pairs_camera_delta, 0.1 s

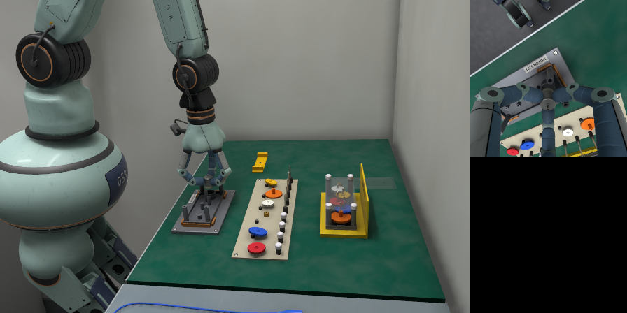R -59 61 990, 8 92 38, 94 -20 27, 16, tips 0 -17 132, 13 7 132, -14 8 132. Base. Camera 475, -8 -92 -38

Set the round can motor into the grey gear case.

position x=+1 y=+9 z=+3 grip=-15 thumb thumb_x=+0 thumb_y=+2 thumb_z=-1 index index_x=-4 index_y=-2 index_z=-3 middle middle_x=+5 middle_y=-2 middle_z=-3 | base forward=+0 left=+0 turn_left=+0.0
